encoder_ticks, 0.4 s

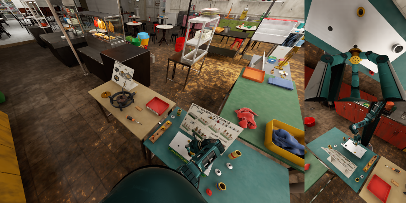R joints 52 23 69 38 -106 74, 379 -278 157, 0 0 -100, -50 -87 0, 25, tips 0 -21 152, 18 10 151, -19 11 152. Torso joints 835. Base. Camera 111 4 971, 69 4 -72, 6 -100 0
2640,2314,2837,2482,837,2895,25,0,-21,152,18,10,151,-19,11,152,835,0,0,2048

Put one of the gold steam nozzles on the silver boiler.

2628,2339,2742,2475,901,2860,10,0,-7,145,2,2,142,-1,1,142,835,0,0,2048
